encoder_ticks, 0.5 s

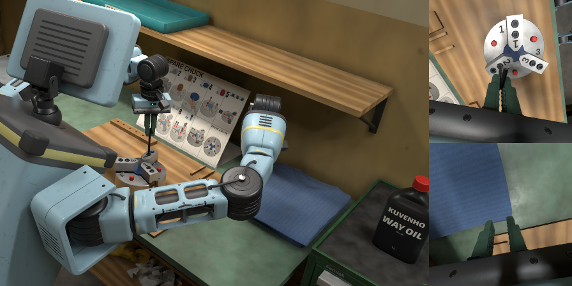R joints 131 42 -83 73 -87 106 -58, 600 -321 162, 0 -1 -100, -100 -1 0, 22. L joints 141 12 -86 88 109 -98 -43, 476 2 194, 0 0 -100, -86 52 0, 6. Torso joints 354. Base. Camera -377 -901 893, 69 52 -50, 65 -75 11
3539,2527,1105,2884,1061,3252,1388,22,3648,2185,1064,3047,3293,932,1554,6,354,0,0,2048

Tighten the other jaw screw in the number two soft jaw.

3539,2527,1105,2884,1061,3253,1388,22,3712,2182,979,3037,3355,994,2299,0,353,0,0,2048
